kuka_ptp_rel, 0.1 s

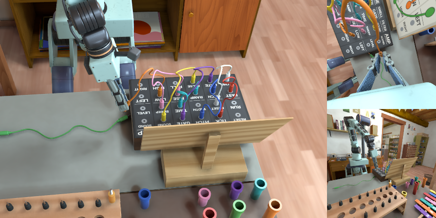R joints 33 26 48 109 -8 46 -74, 496 110 148, 8 25 -97, 100 -3 8, 11. Torso joints 264. Base. Camera 1192 105 933, -64 11 -76, 11 99 5

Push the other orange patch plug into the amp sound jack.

PTP_REL {A1 3.03, A2 3.29, A3 2.27, A4 1.19, A5 3.59, A6 -2.91, A7 -2.72}
GRIP(0.0)
